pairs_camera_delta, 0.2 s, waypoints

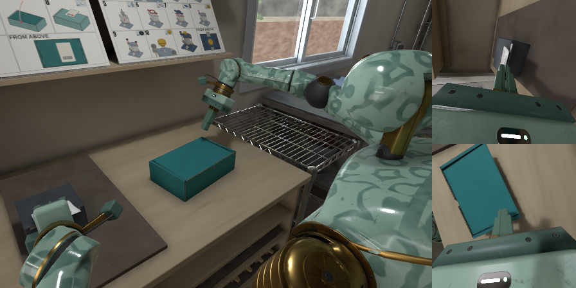R -37 -60 935, -44 88 14, -59 -41 70, 0. L -302 146 525, -51 -3 86, 23 96 16, 0. Base. Camera 521, 5 -88 -47

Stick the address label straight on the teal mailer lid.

R: position x=+0 y=+0 z=-1 rotation rx=+0.1 ry=+0.0 rz=+0.0 grip=+1 | L: position x=+21 y=-28 z=-23 rotation rx=-0.2 ry=+0.2 rz=+0.0 | base forward=+0 left=+0 turn_left=+0.0
